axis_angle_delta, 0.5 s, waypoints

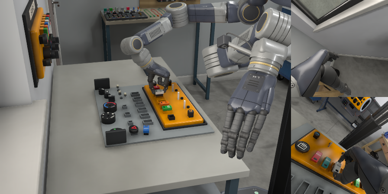R 469 -178 73, 0 1 -100, -100 0 0, 19, tips 15 23 124, 16 69 125, 6 45 63, -10 42 56, -22 42 51. L 473 506 282, 0 0 -100, -73 -68 0, 96, tips 15 12 123, 21 -106 124, 4 -106 125, -13 -107 122, -28 -104 102. Base. Camera 785 1051 673, -18 -88 -45, -98 21 -1

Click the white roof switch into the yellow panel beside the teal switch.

right position: -0.3 0.0 -0.8; rotation: -0.46 0.58 -0.67 0.7; gripper: 0.4; thumb: 0.1 1.8 -0.4; index: 0.1 -1.7 -0.4; middle: 0.0 -0.1 0.0; ring: 0.0 -0.1 0.1; little: 0.1 -0.1 0.1
left position: 0.0 0.0 0.0
base: 0.0 0.0 0.0
